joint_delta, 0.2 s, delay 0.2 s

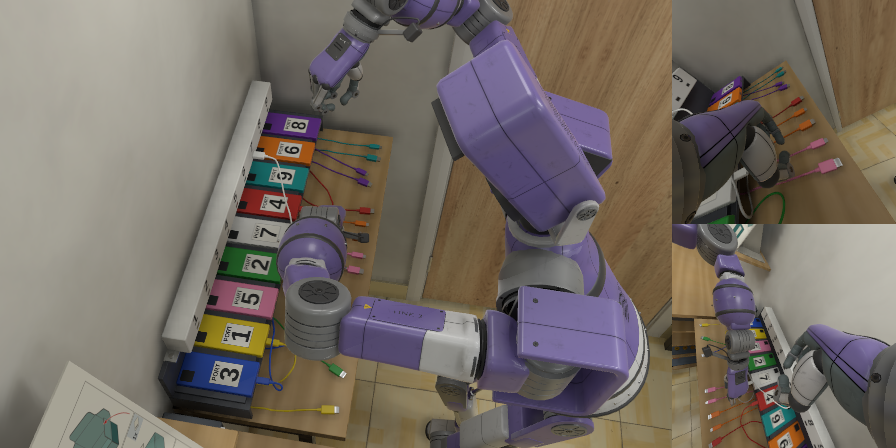R joints 123 71 -67 114 109 -84 5, 398 -225 1263, -1 0 -100, 70 71 -1, 4, tips 18 33 107, 18 61 108, 6 44 74, -10 40 66. L joints 108 3 -117 89 93 -29 0, 388 -165 915, -5 5 -100, -9 99 6, 5, tips 17 -33 107, 18 -62 108, 6 -43 74, -10 -40 66. Torso joints 489. Base. Camera 256 595 2078, 10 -57 -82, -98 -17 0

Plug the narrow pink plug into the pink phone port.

R500500500500500500500499t500500500i500500500m500499500r500500500 L422476539414577454303501t500500500i500500500m500500500r500500499 B500500500
